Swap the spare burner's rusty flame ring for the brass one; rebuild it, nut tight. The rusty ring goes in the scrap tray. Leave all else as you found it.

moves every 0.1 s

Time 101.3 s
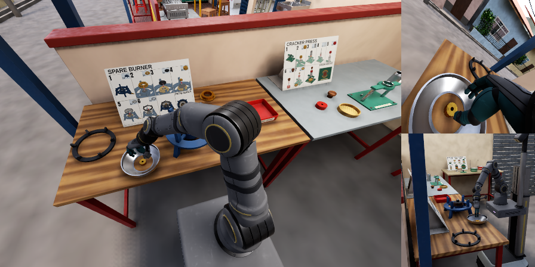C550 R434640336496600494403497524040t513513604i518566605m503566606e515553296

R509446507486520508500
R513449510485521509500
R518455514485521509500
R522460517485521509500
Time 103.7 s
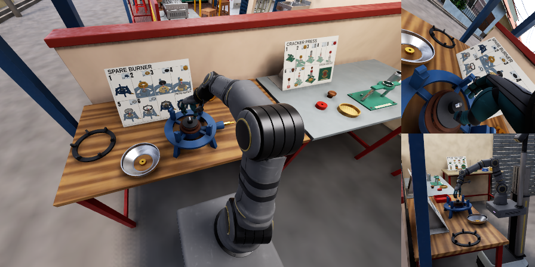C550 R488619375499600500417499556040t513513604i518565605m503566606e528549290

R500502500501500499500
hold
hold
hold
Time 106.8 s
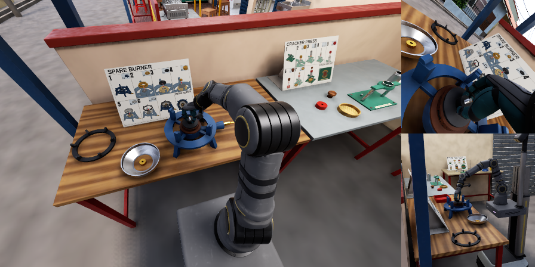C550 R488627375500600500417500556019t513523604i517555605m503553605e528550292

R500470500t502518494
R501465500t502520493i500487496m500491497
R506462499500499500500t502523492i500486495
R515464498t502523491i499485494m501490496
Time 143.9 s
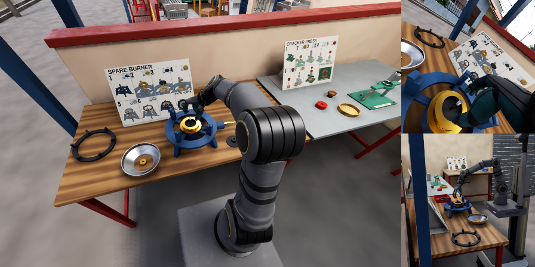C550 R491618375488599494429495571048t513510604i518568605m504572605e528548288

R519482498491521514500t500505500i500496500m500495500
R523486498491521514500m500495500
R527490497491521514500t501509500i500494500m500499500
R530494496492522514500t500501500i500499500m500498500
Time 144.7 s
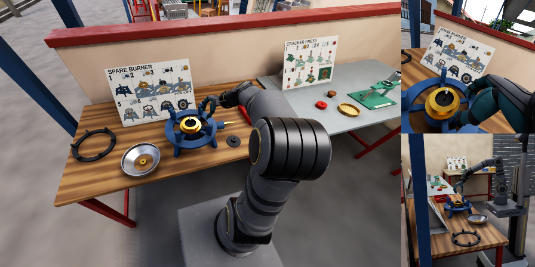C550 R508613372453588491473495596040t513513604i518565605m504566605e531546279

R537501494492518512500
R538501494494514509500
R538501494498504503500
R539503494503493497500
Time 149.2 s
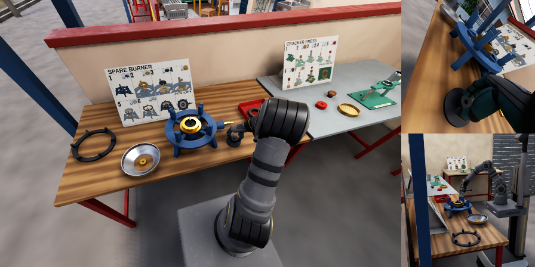C550 R543653366500600500411500545022t513522605i518556605m504555605e541556303

Rt500501500i500499500
Rt500509498i500494499m500497499
Rt501518494i500488496m500494497
Rt502523491i499485494m500491496
Rt502522492i499486495
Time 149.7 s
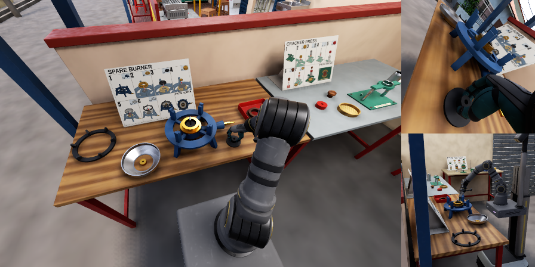C550 R543653366500600500411500545018t513524604i518555605m504555605e541556303

Rt502522492i499485495m500491497
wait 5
R500500501
hold
hold
R500488501
R500475501
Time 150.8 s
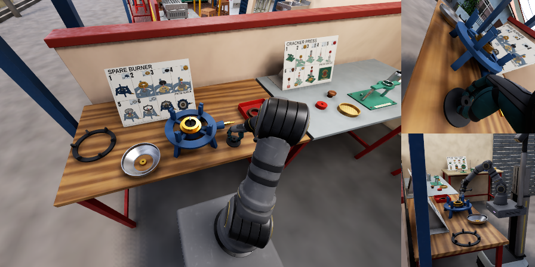C550 R543652366500600500411500545018t513524604i519554605m503554605e541556303

R500456501500501500500
R499441501500502500500
R495430501500503500500
R488426502500503500500
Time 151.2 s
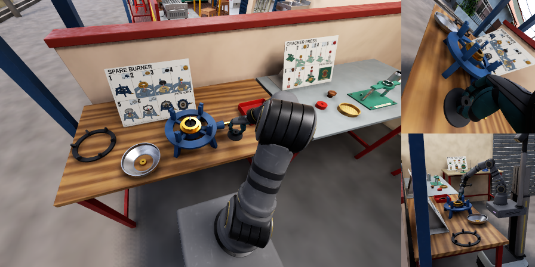C550 R542637366500600500411500546018t513524604i519554605m503554605e538551295

R474429504500504500500
R460436506500504500500
R446449508500504500500
R436463510500504500500
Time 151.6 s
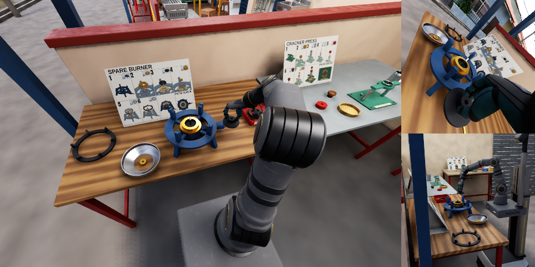C550 R532617368500600500413500550018t513524604i519554605m503554605e534547286

R428477512
R424488513500503501500
R424494512500503501500
R426498512500503501500
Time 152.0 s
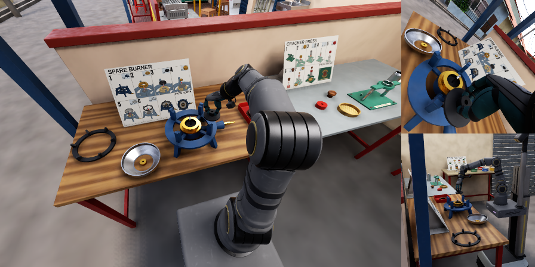C550 R510611372500600500415500553018t513524604i519554605m503554605e530547284

R434500510500503500500
R444503509
R461508506
R476511504501501501500t503523491
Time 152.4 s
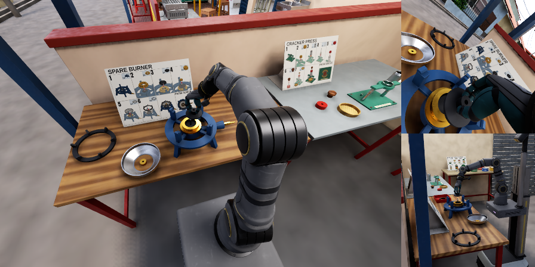C550 R492612375501600499416501555018t513524604i519554605m503554605e527548288

R488510502
R495506501
hold
hold
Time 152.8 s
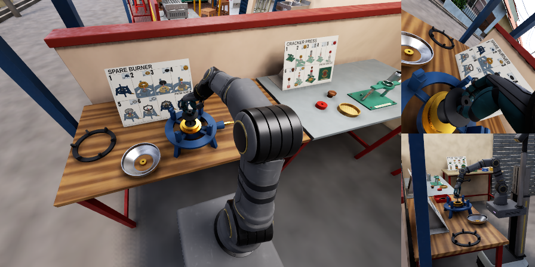C550 R488615375500600500417500555018t513524604i519554605m503554605e527548289

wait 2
R501500500
R501502500
R500505500
R500506500
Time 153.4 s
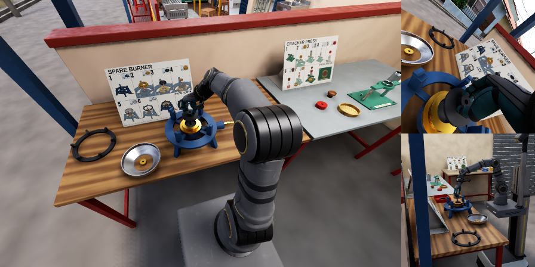C550 R489616375500600500417500555018t513524604i519554605m503554605e527548289

R500507500
R501507500
R501507500
R501507501
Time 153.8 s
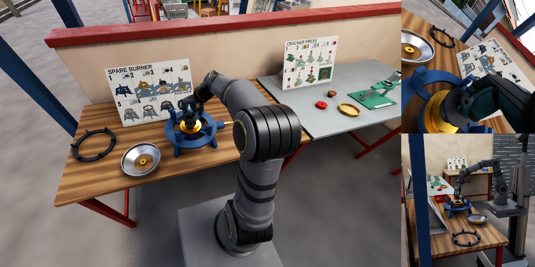C550 R488618375500600500417500555018t513524604i519554605m503554605e527549289

R500507501
R500507500
R500507500
R501507500
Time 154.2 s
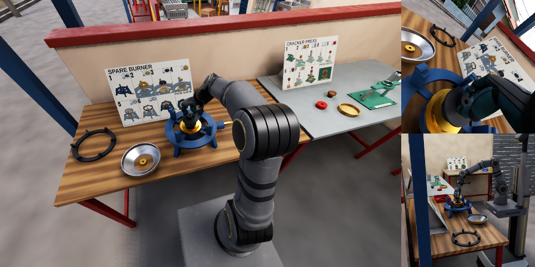C550 R488621375500600500417500555018t513524604i519554605m503554605e527549290

R501507500
R501507500
R501507500
R500507500
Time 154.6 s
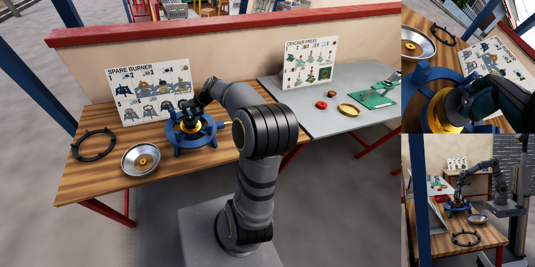C550 R489623375500600500417500555018t513524604i519554605m503554605e527549291

R500507501
R500507501
R501507501
R501505500
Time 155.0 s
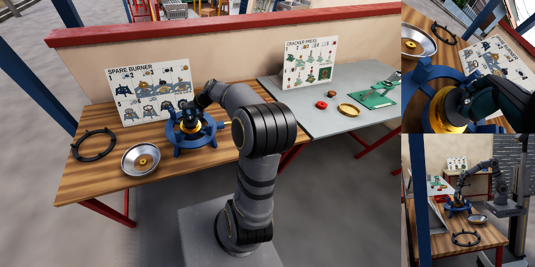C550 R488626375500600500417500555018t514524604i519554605m503554605e526549292

R501503500
Rt501522492m501491496
hold
hold
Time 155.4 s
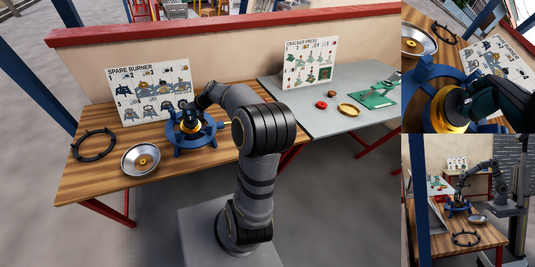C550 R489627375500600500417500555018t513524604i519554605m504554605e527550292

R500500500t501515496i498490497m500494498
Rt500504499i500498499m500498499
Rt500499500i500501500m500501500
Ri501502500m500502500
Rt500499500i500502500m500502500
Rt500498500i500502500m500503500
Rt500493500i500506500m500507500
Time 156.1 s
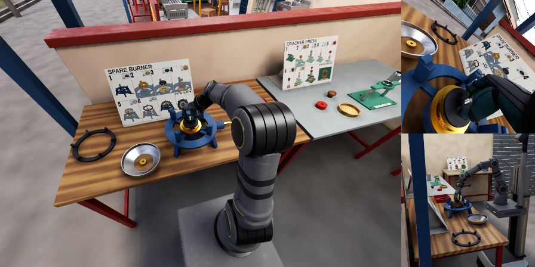C550 R488627375500600500417500555024t513521604i519557605m503557605e526550292

Rt500491500i500508500m500509500
Rt500493500i499507500
hold
Rm500501500
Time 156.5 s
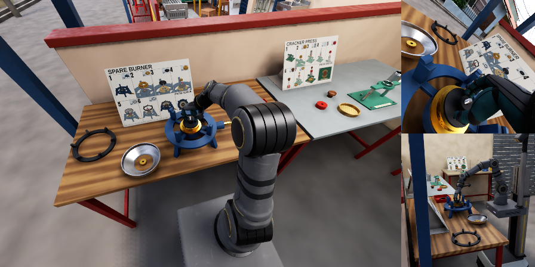C550 R488627375500600500417500555040t513513604i518565605m503566605e526550292

hold
R501496501
R501486501
R500475500499501501500
R498467499496503504500
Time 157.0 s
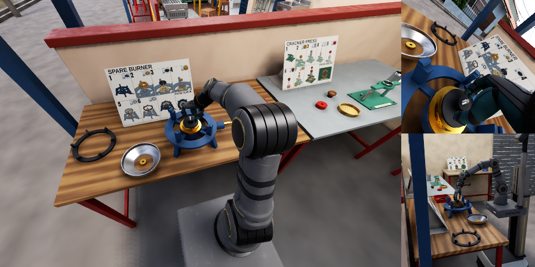C550 R488624375500600500417500556040t513513604i518565605m503566605e527549291

R495466497492506508500
R487472491488509511500
R478480485485511514500
R469488478483512515500
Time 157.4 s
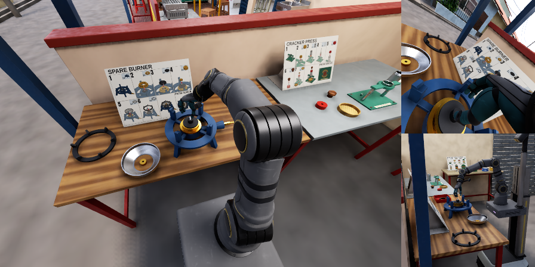C550 R485614373489599490422498562040t513513604i518565605m503566605e527548289

R464494474482513516500
R461498471482513517500
R460500471482513517500
R460501470482513517500
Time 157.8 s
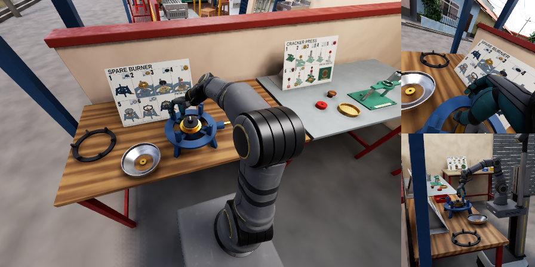C550 R473613364470592475432497573040t513513604i518565605m503566605e526548286

R459501469485511514500
R455501467493502508500
R453501466501493502500
R452503465508485496500
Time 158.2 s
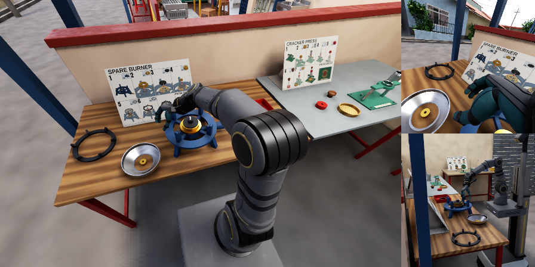C550 R458613354459585468436498577040t513513604i518565605m503566605e525547283

R453506466512482493500
R457512468514480492500
R460517471515479492500
R466523475515478492500
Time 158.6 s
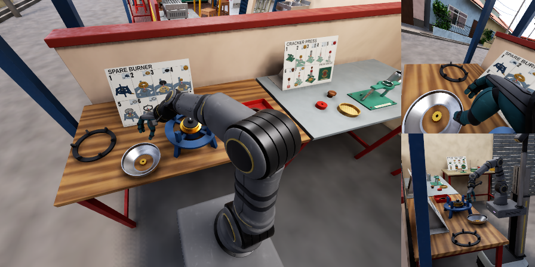C550 R445616344472592472422495562040t513513604i518565605m503566605e522547283

R470528479515478492500
R475534482515479491500
R480540485515479491500
R485545488515479492500
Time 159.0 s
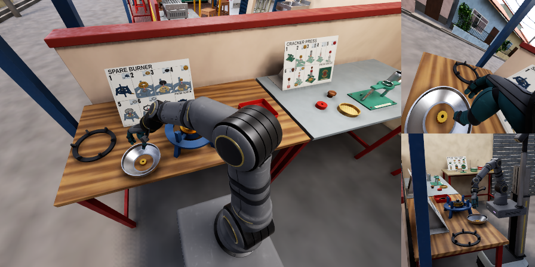C550 R437627338487598483409495541040t513513604i518565605m503566605e518549288

R490548492514480492500
R494546495512482493500
R497542497510485494500
R499533499508489496500
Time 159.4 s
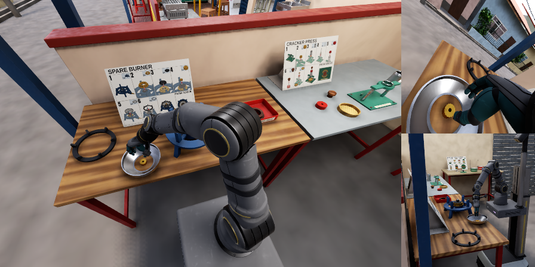C550 R434641336497600495402498522040t513513604i518565605m503566605e514553294

R500524499506492497500
hold
hold
hold
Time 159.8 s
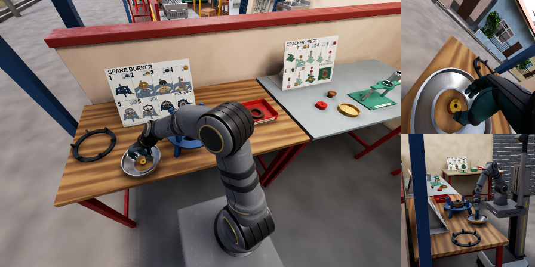C550 R434647336500600500401500515040t513513604i518565605m503566605e512554297

hold
hold
R501504500500497500500
R501508500500495500500
R501514499500494500500e496506509
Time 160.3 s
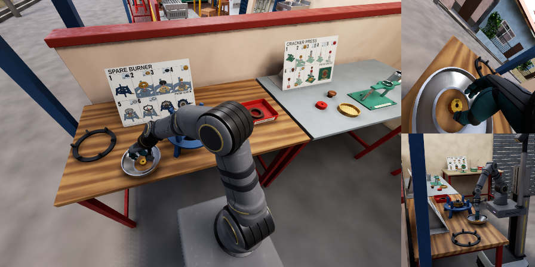C550 R434648336500600500401500512040t513513604i518565605m503566605e512555298

R501517499500495500500
R501518500500496500500
R501515500
R501510500
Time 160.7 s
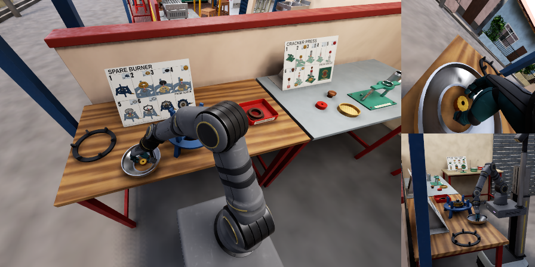C550 R434654335500600500400500508040t513513604i518565605m503566605e511557301

hold
hold
hold
hold
Rt500503500i500498500m500497500
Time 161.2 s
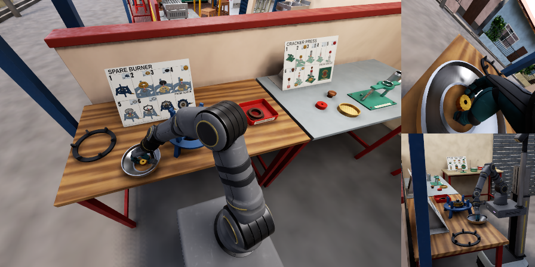C550 R434655335500600500400500507040t513513604i518565605m503566605e511558302

Rt500505500i500495500m500495500
Rt500505500m500495500
Rt500505500i500496500m500495500
Rt500504500i500496500m500495500
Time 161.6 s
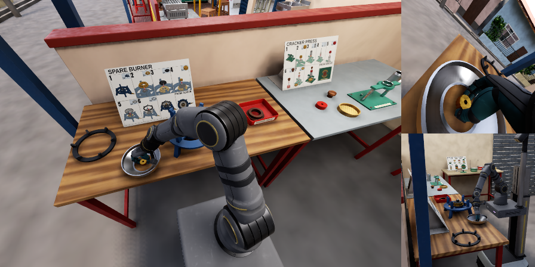C550 R435655335500600500400500507029t513518604i518560605m503560605e511558302

Rt500504500i500496500m500495500
Rt500504500i500496500m500495500
Rt499500500i500501500m500499500
Rt500508498i500496499m500498499
Rt501516496i500491498m500495498
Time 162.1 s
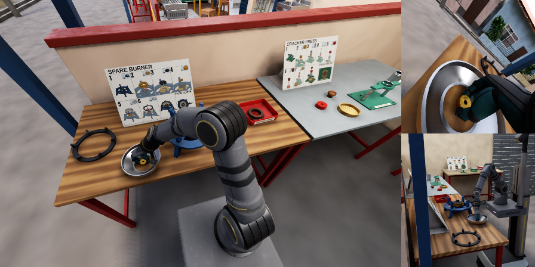C550 R435655335500600500400500507025t513520604i518558605m503557606e511558302

Rt502521494i499488497m500493497
Rt501519494
Rt501514497i499491498m501493498
hold
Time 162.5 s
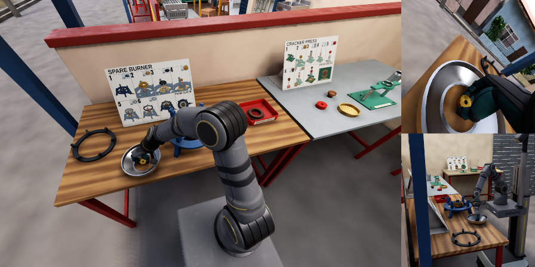C550 R435655335500600500400500507023t513521604i517557605m503557605e511558302

hold
Rt500514496
hold
R501498501
R501488501
R501475501500499500500
